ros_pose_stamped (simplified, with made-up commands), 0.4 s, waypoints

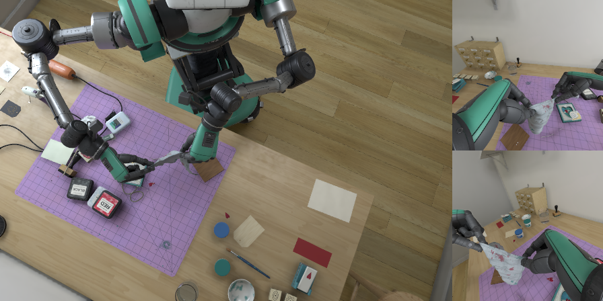R 493 -339 170, 14 77 -62, 98 -18 0, 0, tips 15 39 125, 17 53 126, 7 45 63, -10 43 56, -22 42 51. L 508 -231 217, -23 -53 -82, -93 38 1, 0, tips 15 -37 126, 17 -49 125, 6 -45 63, -10 -43 56, -22 -42 51. Camera 761 -202 1046, -25 10 -96, 39 92 0
right_pose: {position: {x: 0.4930, y: -0.3387, z: 0.1701}, orientation: {x: -0.691, y: -0.577, z: -0.334, w: 0.280}}
right_gripper: {position: 0.0000}
right_thumb: {thumb_x: 0.0147, thumb_y: 0.0392, thumb_z: 0.1253}
right_index: {index_x: 0.0169, index_y: 0.0529, index_z: 0.1260}
right_middle: {middle_x: 0.0066, middle_y: 0.0451, middle_z: 0.0627}
right_ring: {ring_x: -0.0097, ring_y: 0.0434, ring_z: 0.0556}
right_little: {little_x: -0.0219, little_y: 0.0419, little_z: 0.0509}
left_pose: {position: {x: 0.5082, y: -0.2308, z: 0.2169}, orientation: {x: 0.532, y: -0.791, z: 0.165, w: 0.253}}
left_gripper: {position: 0.0000}
left_thumb: {thumb_x: 0.0146, thumb_y: -0.0372, thumb_z: 0.1255}
left_index: {index_x: 0.0173, index_y: -0.0495, index_z: 0.1251}
left_middle: {middle_x: 0.0061, middle_y: -0.0449, middle_z: 0.0627}
left_ring: {ring_x: -0.0098, ring_y: -0.0427, ring_z: 0.0557}
left_little: {little_x: -0.0220, little_y: -0.0419, little_z: 0.0510}

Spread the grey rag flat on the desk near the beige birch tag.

right_pose: {position: {x: 0.4607, y: -0.4238, z: 0.1606}, orientation: {x: -0.655, y: -0.606, z: -0.333, w: 0.305}}
right_thumb: {thumb_x: 0.0166, thumb_y: 0.0565, thumb_z: 0.1189}
right_index: {index_x: 0.0193, index_y: 0.0367, index_z: 0.1195}
right_middle: {middle_x: 0.0066, middle_y: 0.0451, middle_z: 0.0626}
right_ring: {ring_x: -0.0098, ring_y: 0.0436, ring_z: 0.0555}
right_little: {little_x: -0.0215, little_y: 0.0419, little_z: 0.0509}
left_pose: {position: {x: 0.4590, y: -0.3212, z: 0.2172}, orientation: {x: 0.521, y: -0.802, z: 0.157, w: 0.245}}
left_thumb: {thumb_x: 0.0160, thumb_y: -0.0547, thumb_z: 0.1197}
left_index: {index_x: 0.0197, index_y: -0.0340, index_z: 0.1185}
left_ring: {ring_x: -0.0107, ring_y: -0.0424, ring_z: 0.0559}
left_little: {little_x: -0.0215, little_y: -0.0411, little_z: 0.0514}
